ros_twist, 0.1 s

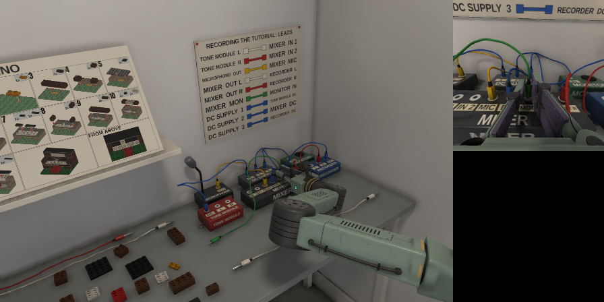R 886 -284 77, 97 -21 -8, -21 -98 2, 11. Base. Camera 226 595 706, 66 -61 -43, -70 -71 -8

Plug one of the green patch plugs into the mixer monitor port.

twist: {linear: {x: 0.001, y: -0.001, z: -0.029}, angular: {x: -0.05, y: 0.12, z: 0.00}}
gripper: {position: 0.006}
cmd_vel: {linear: {x: 0.000, y: 0.000}, angular: {z: 0.00}}
